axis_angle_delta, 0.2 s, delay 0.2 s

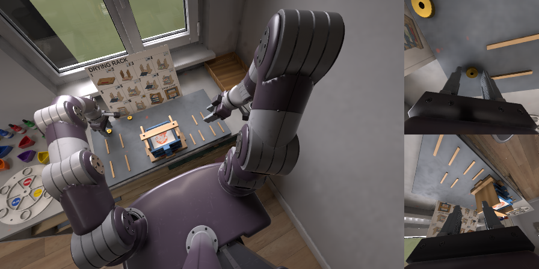R 341 -222 226, 37 43 -82, -76 64 0, 48. L 597 254 36, 5 12 -99, -92 40 0, 46. Base. Camera 1 -27 785, 42 -20 -89, -43 -90 0

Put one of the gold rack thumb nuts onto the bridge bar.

right position: 0.0 0.0 0.0; rotation: 0.46 -0.88 0.06 0.1
left position: 0.0 0.1 -0.5; rotation: 0.35 -0.93 -0.08 0.4
base: 0.0 0.0 0.0
